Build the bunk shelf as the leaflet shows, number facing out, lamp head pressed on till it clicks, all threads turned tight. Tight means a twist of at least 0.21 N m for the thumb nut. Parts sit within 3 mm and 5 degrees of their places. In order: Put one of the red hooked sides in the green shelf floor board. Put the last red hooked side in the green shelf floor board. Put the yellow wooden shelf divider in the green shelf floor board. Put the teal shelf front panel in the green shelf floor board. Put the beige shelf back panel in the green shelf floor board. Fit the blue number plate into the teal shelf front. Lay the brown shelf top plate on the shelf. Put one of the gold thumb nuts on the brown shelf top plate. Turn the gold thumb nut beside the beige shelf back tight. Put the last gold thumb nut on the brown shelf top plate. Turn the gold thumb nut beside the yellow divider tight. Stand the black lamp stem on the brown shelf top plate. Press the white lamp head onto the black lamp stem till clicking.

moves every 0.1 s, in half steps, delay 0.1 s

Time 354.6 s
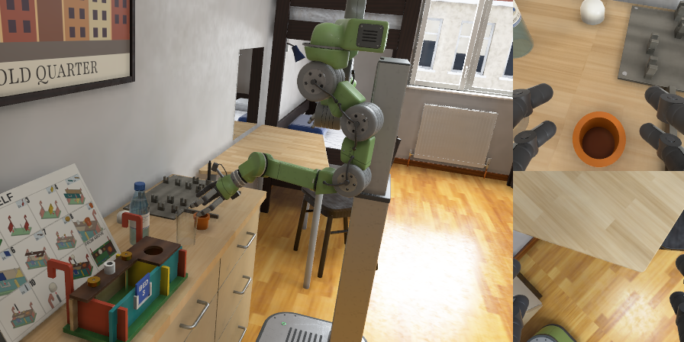C519 R595616802475590536587505548126t518426647i518574647m482574647r482426647e588570707 L465652600423564505506500600077t519547646i518453647m482453647r482547647e580604560

L500534500
L500528500
L500516500
hold
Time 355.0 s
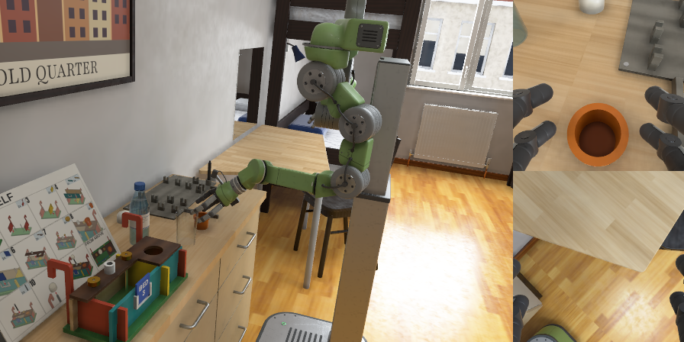C519 R595616802475590536587505548126t518426647i518574647m482574647r482426647e588570707 L465659600423564505506500600077t519547646i518453647m482453647r482547647e579606560

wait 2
Lt500494500i500505500m500505500r500494500
Lt500488500i500511500m500511500r500489500
Lt500488500i500512500m500512500r500488500
Lt500490500i500511500m500511500r500489500
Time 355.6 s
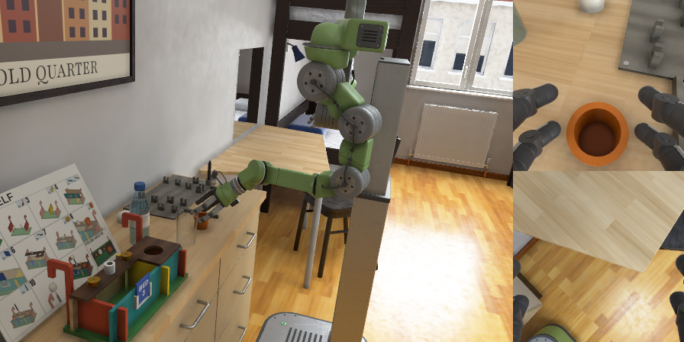C519 R595616802475590536587505548126t518426647i518574647m482574647r482426647e588570707 L465659600423564505506500600058t519536646i518462647m482462647r482538647e579606560

Lt500489498i500516497m500516497r500483497
Lt500499500i500502500m500501500r500499500
Lt500495499i500507498m500510498r500491498
Lt500502501i500496501m500504500r500497500
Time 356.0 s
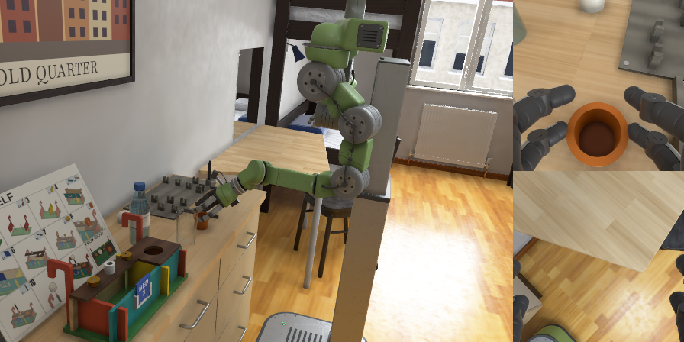C519 R595616802475590536587505548126t518426647i518574647m482574647r482426647e588570707 L465659600423564505506500600040t519528646i518472645m482466646r482534646e579606560

Lr500496500
Lt500503501m500505500
Lr500494500
Lm500506499
Lm500507499r500493499
L494490498500502498500r500493499
